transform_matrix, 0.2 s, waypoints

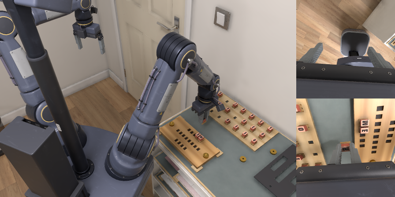R 391 -358 91, 1 0 -100, -87 50 0, 19. L 405 186 332, 0 0 -100, 0 -100 0, 110. Base. Camera -423 -508 984, 65 33 -68, 41 -91 -5
right matrix: -0.500 -0.866 0.005 0.391 -0.866 0.500 0.000 -0.358 -0.002 -0.004 -1.000 0.091; gripper: 0.019
left matrix: 1.000 0.000 -0.003 0.405 0.000 -1.000 0.000 0.186 -0.003 0.000 -1.000 0.332; gripper: 0.110
base: 0.000 0.000 0.000

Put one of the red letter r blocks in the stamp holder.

right matrix: -0.492 -0.870 0.004 0.342 -0.870 0.492 -0.001 -0.337 -0.001 -0.004 -1.000 0.070; gripper: 0.000
left matrix: 1.000 0.000 -0.001 0.405 0.000 -1.000 0.000 0.187 -0.001 0.000 -1.000 0.332
base: 0.000 0.000 0.001
